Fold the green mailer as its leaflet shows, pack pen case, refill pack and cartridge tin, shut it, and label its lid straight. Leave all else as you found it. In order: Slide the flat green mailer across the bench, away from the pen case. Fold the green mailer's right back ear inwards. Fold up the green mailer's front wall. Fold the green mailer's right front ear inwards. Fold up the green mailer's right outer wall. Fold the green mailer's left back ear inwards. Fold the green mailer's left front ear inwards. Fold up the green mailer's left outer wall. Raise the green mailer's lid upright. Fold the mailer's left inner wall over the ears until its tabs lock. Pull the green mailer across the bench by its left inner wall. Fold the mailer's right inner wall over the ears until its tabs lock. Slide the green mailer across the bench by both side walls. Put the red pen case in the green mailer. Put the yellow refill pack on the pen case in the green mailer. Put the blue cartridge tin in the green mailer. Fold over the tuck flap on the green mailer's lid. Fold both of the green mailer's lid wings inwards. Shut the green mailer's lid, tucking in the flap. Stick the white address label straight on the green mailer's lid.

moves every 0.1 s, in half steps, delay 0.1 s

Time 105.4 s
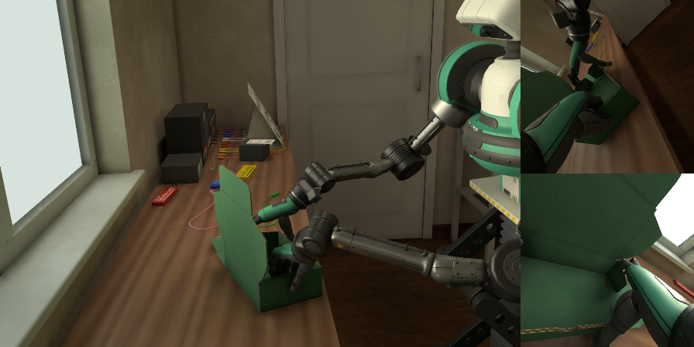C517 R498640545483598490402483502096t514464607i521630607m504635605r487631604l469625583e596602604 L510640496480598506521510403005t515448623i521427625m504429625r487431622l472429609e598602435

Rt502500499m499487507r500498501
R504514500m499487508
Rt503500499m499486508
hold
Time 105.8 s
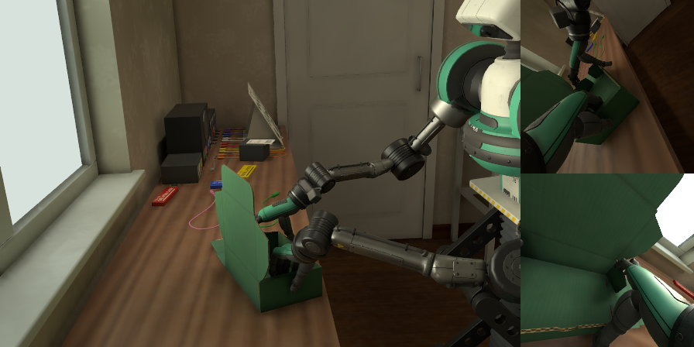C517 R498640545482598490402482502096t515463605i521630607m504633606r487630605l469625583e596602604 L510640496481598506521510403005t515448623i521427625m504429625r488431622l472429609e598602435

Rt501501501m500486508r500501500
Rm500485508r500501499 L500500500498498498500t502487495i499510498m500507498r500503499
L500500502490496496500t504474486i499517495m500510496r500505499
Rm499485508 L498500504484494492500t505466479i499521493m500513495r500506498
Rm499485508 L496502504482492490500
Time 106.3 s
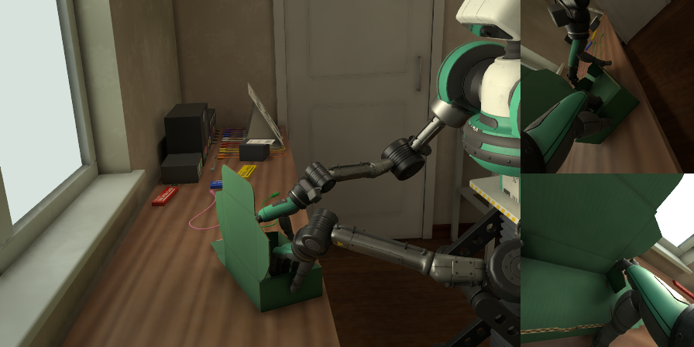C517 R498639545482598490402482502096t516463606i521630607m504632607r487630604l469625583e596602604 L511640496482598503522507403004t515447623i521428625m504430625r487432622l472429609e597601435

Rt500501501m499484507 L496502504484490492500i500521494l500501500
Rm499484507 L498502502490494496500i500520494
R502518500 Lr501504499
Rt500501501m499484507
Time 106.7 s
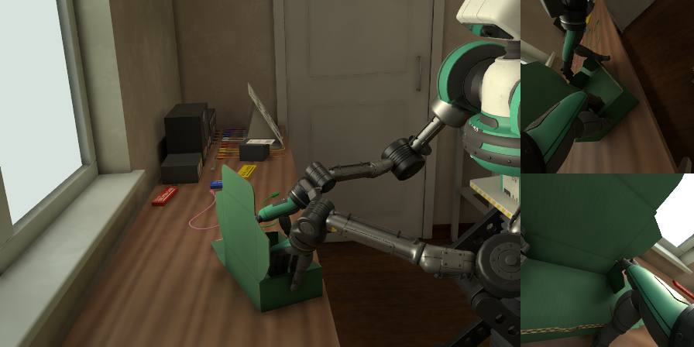C517 R498639545482598490402482502096t516464606i521630607m504631608r487631604l469625583e596602604 L511640496487599491527495404003t515448623i521429625m504430624r487432621l472430609e593600437

hold
Lt503477488i500513497m501508498r500503499
Lt501494498i500503500m500502500r500501500
Lt500501500i500499500m500499500r500499500l500499500
Rt500501500 Lt500501500i500499500m500499500r500498500l500498500
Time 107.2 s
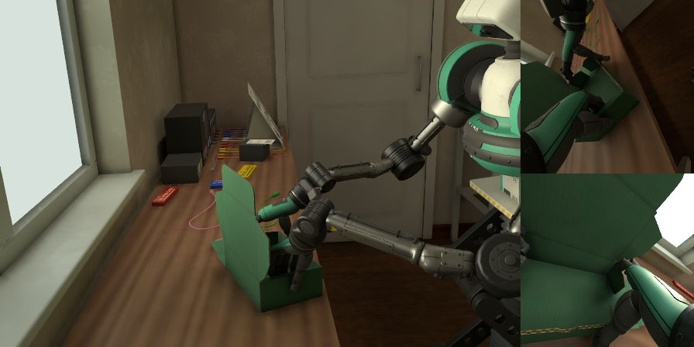C517 R498639545481598490402482502096t515464606i521630607m504631608r487631604l469625583e596602604 L511639496487599491527495404005t515449624i521428625m504430624r488432621l472430609e593600437

Lt500501500i500498500m500498500r500498500l500497500
Rm498484507 Lt500502499i500498500m500498500r500497500l500497500
Lt500511499i500493500m500493500r500493500l500493500
Lt500523499i500488500m500488500r500490500l500491500
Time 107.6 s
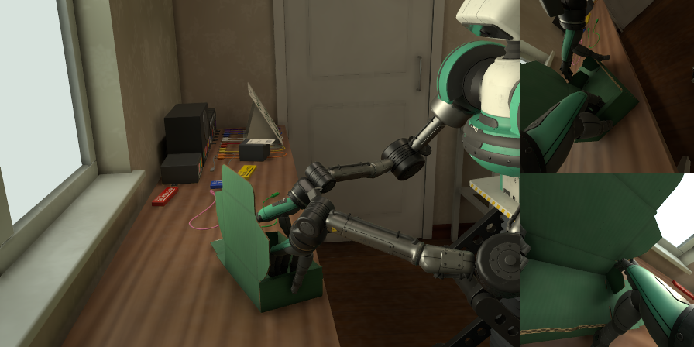C517 R498639544481598490402482502096t515464606i521630607m504631608r487631604l469625583e596602604 L511640496487599491527495404010t515451623i521425625m504427624r488429621l472427609e593600437

Lt500525501i500491500m500491501r500493500l500494500
Rt500501501 Li500497500m500497500r500498500l500499500
L496500502502498498500i500502500m500502500r500502500l500503500
L490500506506492492500i500504500m500504500r500504500l500504500
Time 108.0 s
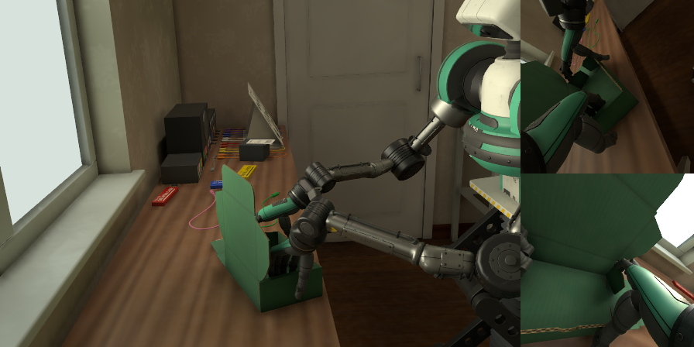C517 R498639544481598490402482502096t515464606i521630607m504631608r487631604l469625583e596602604 L511640496487599491528495404044t515476624i521416625m504418625r488421621l472420609e593600437

Rm499484507 L486500510512486486500t500502500i500504500m500504500r500504500l500504500
L486500512514484484500i500504500m500504500r500505500
L488490512510486486500i500504500m500504500
L494454508506492492500i500505500m500504500
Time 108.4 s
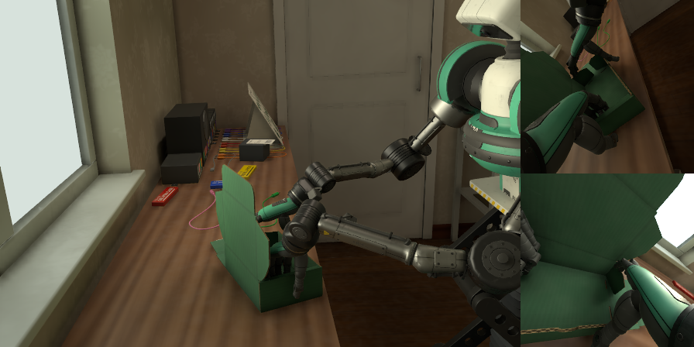C517 R498639544481598490402482502096t515464606i521630607m504631608r487631604l469625583e596602604 L509639499499600499538500407041t515479624i521421625m504423625r488427621l472425609e591600441

L502428500504496498500i500505500m500505500
L510438488510498504500i500505500
L514466482520498508500
L518494474526496510500
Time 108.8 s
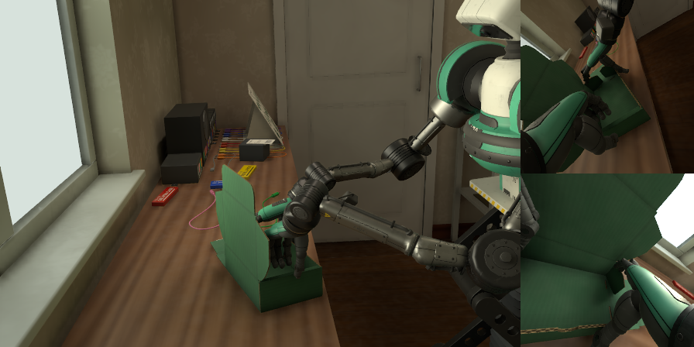C517 R498639544481598490402482502096t515464606i521630607m504630608r487631604l469625583e596602604 L510627498497600506540506408036t515479624i521427625m504428625r488428621l472425609e591599438

L518510474524496510500
L508510484514498506500
L500504496
hold
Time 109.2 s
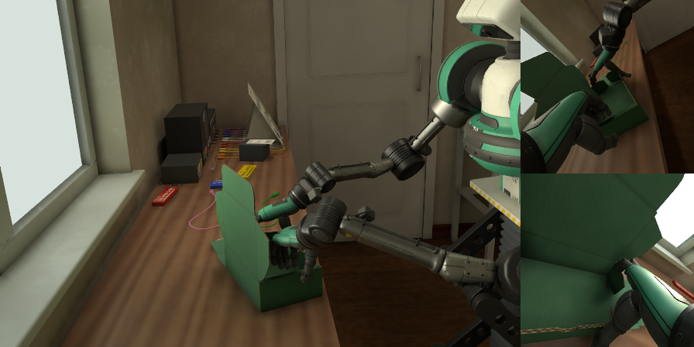C517 R498639544481598490402482502096t515464606i521630607m504630608r487631604l469625583e596602604 L513628494491598519541521411036t515479624i521428625m504428625r488428621l472425609e600602433

Rt500500501m498484507
Rm498484508
Rt500499500
Rt500500499 L498502500
L496502500
Rt499501500
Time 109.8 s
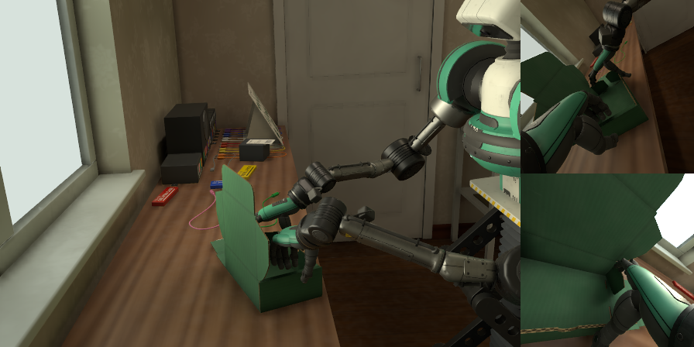C517 R498639544481598490402481502096t515463606i521630607m504630608r487631604l469625583e596602604 L513628494491598519541521411036t515479624i521428625m504428625r488428621l472425609e600602433

Rt501501500 L498502502
hold
hold
R504518502 L498506498
R504516502 L496512498
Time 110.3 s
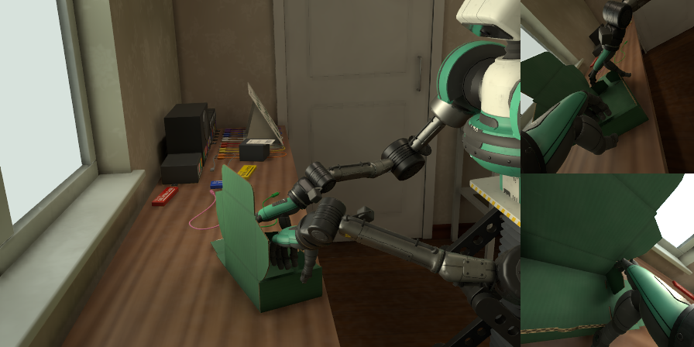C517 R498639544481598490402481502096t515463605i521630607m504630608r487631604l469625583e596602604 L513628494491598519541521411036t515479624i521428625m504428625r488428621l472425609e600602433

R504514502m498484507 L496514498
L498516500
Rt500499500 L498516500
Rm499485506 L500518500
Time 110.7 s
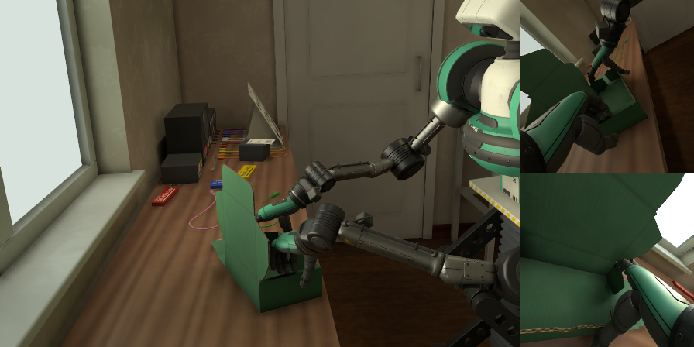C517 R498639544482598490402482502096t515464605i521630607m504629609r487631604l469625583e596602604 L512631494491598520541522411035t515479624i521428625m504429624r488428621l472425609e601603434

Rm499486506 L500524500m500499501
Rt500500501 L500530500m500499502
Rm501508497 L500530498m500499503
Rm501513494 Li500500501m500498504
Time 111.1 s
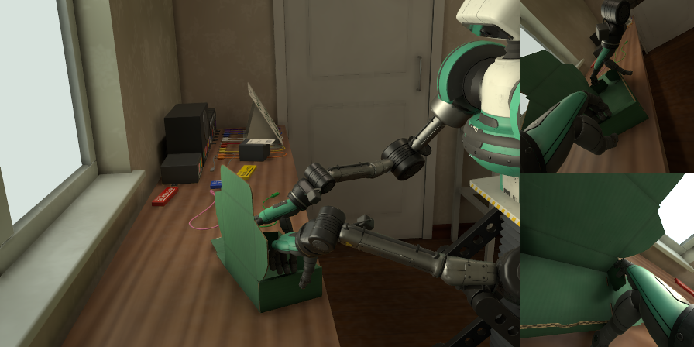C517 R499641545485598490401485503096t515463606i521630607m503616615r487631604l469625583e596602603 L512631494489597521540523411035t515479624i521428625m504429623r488428621l472425609e601603434

Rt500501500m501512494
Rm500507496 Lm500498505
Rm500505497r501500501
Rm499505498 L502530498m500497505
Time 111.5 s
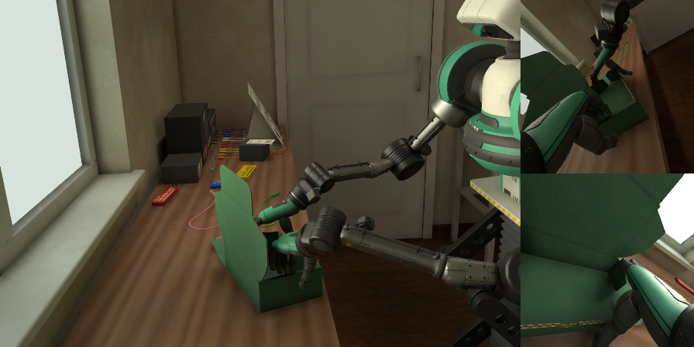C517 R499641545486598490401486503096t515464606i521630607m504628609r486632603l469625583e596602603 L512631494489597521540524412035t515479624i521429626m504429624r488428621l472425609e601603434

Rm499505498 Li500499500
Rr502498502 Lm499496505
Rm499504498r502497502 Lm499495505
R492504498
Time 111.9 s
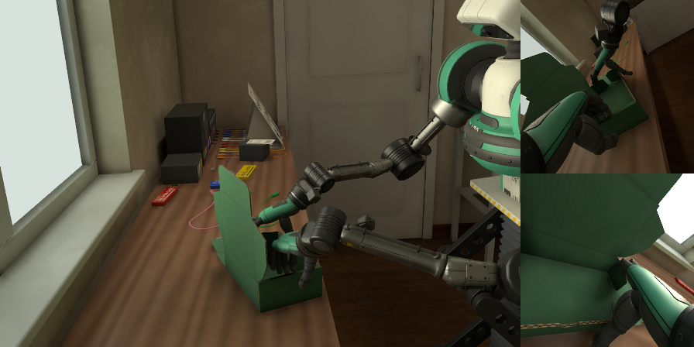C517 R499641545486598490401486503096t515464606i521630607m505629609r486633604l469625583e596602603 L512631494489597521540524412035t515479624i521428626m504430625r488428621l472425609e601603434

Rm498504497r503496502
Lm500494504
Rm498505497r503496502
R496504500m497505497 Lm500494504
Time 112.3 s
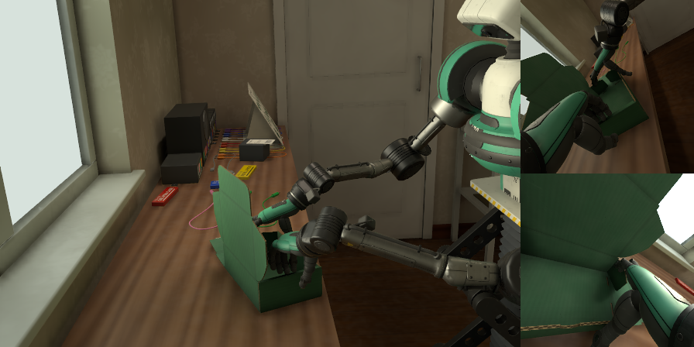C517 R498641544485598490401486503096t515464606i521630607m505629608r487632604l469625583e596602603 L512631494488597521540524412035t515479624i521428626m504429625r488428621l472425609e602603434

Rr503496502 Lm499494504
Rm497506497 Lm499494504
R500496508500494500500 L500526498m499493504
R508486520500488500500m496506497r503496503 L500518498
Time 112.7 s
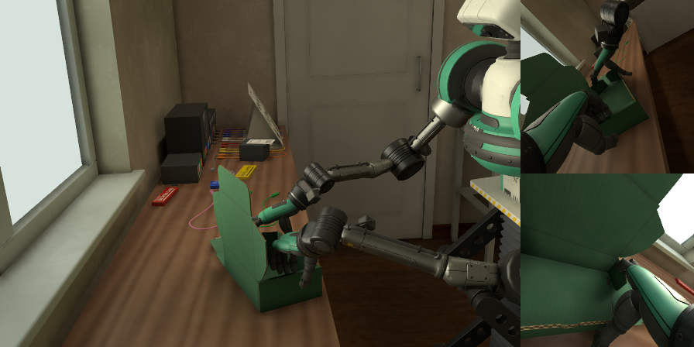C517 R499641544485598490401486502096t515464606i521630607m505629608r487632604l469625583e596602603 L512631494488597521540524412036t515479624i521428626m504428625r488428621l472425609e602603434

R514478528500484500500 L500514500
R518474530500482500500
R520462530498488498500 L502506500m500499502
R524446532496498496500r503498501 L502490500
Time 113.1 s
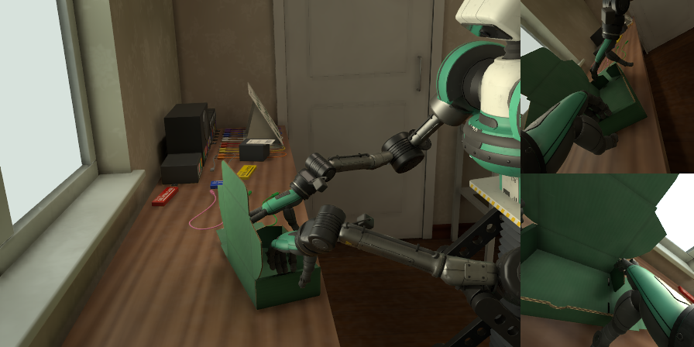C517 R502636550487598488402486490096t515464606i521630607m504631608r487630605l469625583e598599611 L512631494490597521540523411038t515479624i521428626m503423627r488428621l472425609e601603434

R524446536494506492500m496504498 L494482510482502504500m501502500
R522460542490512486500m497503499r503498500 L484478528462504514500m501504498
R518470544486514482500m497501499 L482496532454504528500m500504497
R514476546484516482500m498500500r502500500 L486520522460506540500m500503498
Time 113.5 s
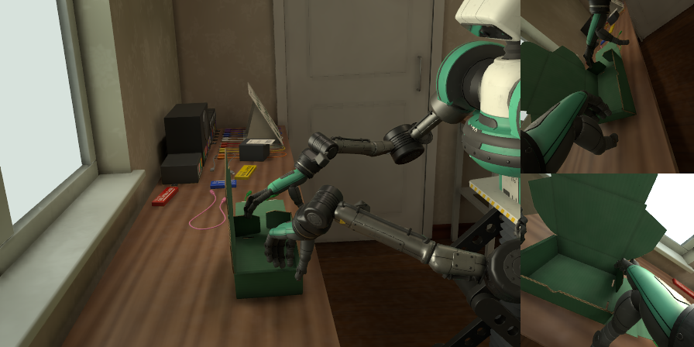C517 R507626558494598482400493496096t515464606i521630607m503634607r488629605l469625583e601595619 L509627497483599502538509408037t515479624i521428626m504425627r488428621l472425609e597601434

R510482532488512486500 L490540508468506548500
R506492512m499499500r502501500 L494552498476506554500m500501499
Rm499498501 L496558496480506558500
R500500500r501501499 L500564496482506556500
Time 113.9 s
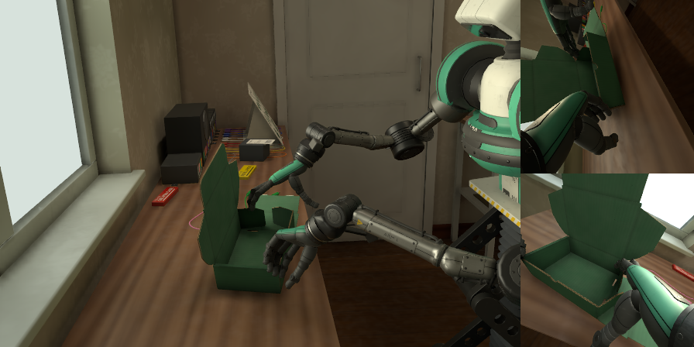C517 R509622563500597476400501503096t515464606i521630607m503633607r488630605l469625583e603593622 L505634498447583483533501405035t515479624i521428626m503429625r488428621l472425609e601603434

Rm499498501 L502566494484504538500
Rm500497501r501501499 L502556496488502512500m502497502
Rm501498501 L492512500m502498501
R500500500r499501500 Lm501500500
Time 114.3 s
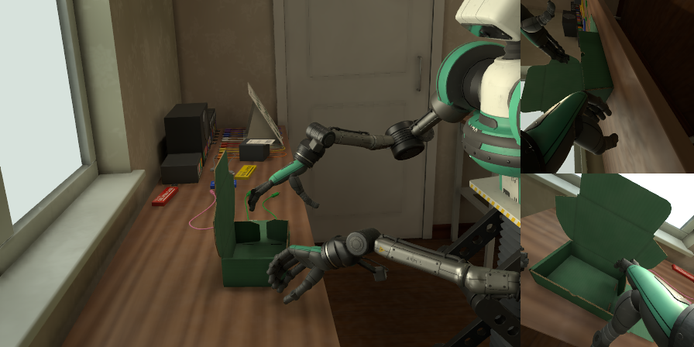C517 R509623564500597476400501503096t515464606i521630607m503631608r489630604l469625583e603593622 L505643497429567479530501404036t515479624i521428626m503428625r488428621l472425609e612608434

Rm501500500
Rm501500500
hold
R502500500 L502500500
